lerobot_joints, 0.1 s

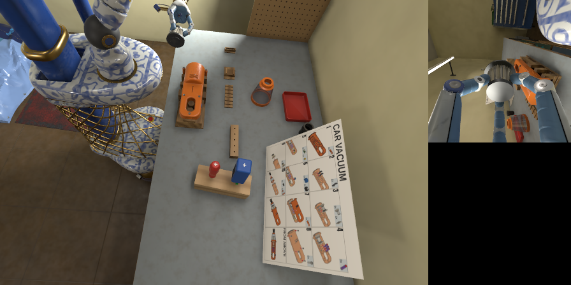R joints -39 40 22 114 -42 115 19, 302 104 980, 5 -99 -10, 44 11 -89, 39, tips 0 -28 146, 25 14 146, -22 12 146. Torso joints 470. Base. Camera 435 -658 1582, 5 44 -90, 100 5 8
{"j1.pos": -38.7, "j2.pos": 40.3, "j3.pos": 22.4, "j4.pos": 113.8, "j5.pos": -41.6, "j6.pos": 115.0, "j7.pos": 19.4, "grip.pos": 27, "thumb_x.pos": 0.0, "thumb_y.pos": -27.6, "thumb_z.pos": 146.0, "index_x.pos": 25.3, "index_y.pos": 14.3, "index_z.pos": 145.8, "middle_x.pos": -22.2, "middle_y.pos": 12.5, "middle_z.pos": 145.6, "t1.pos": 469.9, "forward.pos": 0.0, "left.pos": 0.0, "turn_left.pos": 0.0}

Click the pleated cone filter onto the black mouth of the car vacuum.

{"j1.pos": -47.3, "j2.pos": 50.1, "j3.pos": 10.9, "j4.pos": 105.3, "j5.pos": -42.8, "j6.pos": 111.4, "j7.pos": 6.5, "grip.pos": 17, "thumb_x.pos": 1.0, "thumb_y.pos": -6.2, "thumb_z.pos": 136.3, "index_x.pos": -0.3, "index_y.pos": -4.5, "index_z.pos": 130.1, "middle_x.pos": -3.1, "middle_y.pos": 1.4, "middle_z.pos": 136.4, "t1.pos": 470.6, "forward.pos": 0.0, "left.pos": 0.0, "turn_left.pos": 0.0}
